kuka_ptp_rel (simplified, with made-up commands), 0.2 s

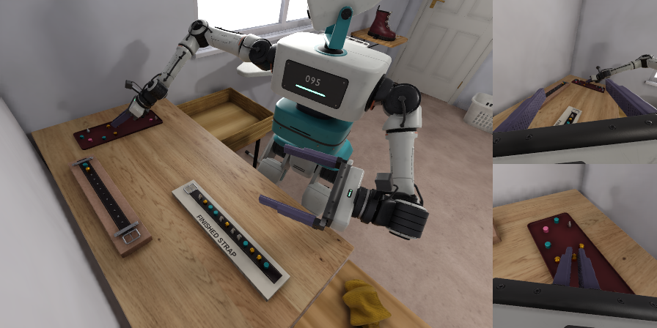R joints 33 93 -65 97 23 -44 -81, 443 -702 43, 51 -59 -63, -76 -65 0, 13. L joints 32 28 -3 102 -72 78 -28, 489 98 303, 16 -98 -7, -93 -17 33, 128. Torso joints 278. Base. Camera 862 252 692, -62 -39 -68, -60 80 8

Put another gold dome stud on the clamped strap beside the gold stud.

R: PTP_REL {A1 1.92, A2 0.95, A3 3.54, A4 2.42, A5 4.99, A6 -2.41, A7 -6.71}
R: GRIP(0.0)
L: PTP_REL {A1 0.06, A2 -0.02, A3 -0.05, A4 -0.04, A5 -0.04, A6 -0.01, A7 0.02}
